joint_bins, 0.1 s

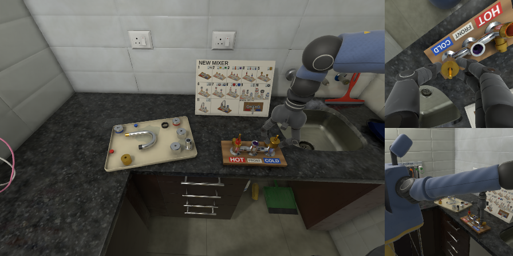R joints 129 65 -131 130 -76 9 105, 556 -407 98, 0 0 -100, 69 72 0, 29, tips 0 -26 176, 15 25 178, -15 26 178. Torso joints 659. Base. Head -6 44. Camera 136 -16 619, 72 -7 -70, -10 -99 -1

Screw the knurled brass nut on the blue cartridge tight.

129 128 127 128 129 128 164 24 128 128 128 128 128 128 128 128 128 129 128 128 128 128 128
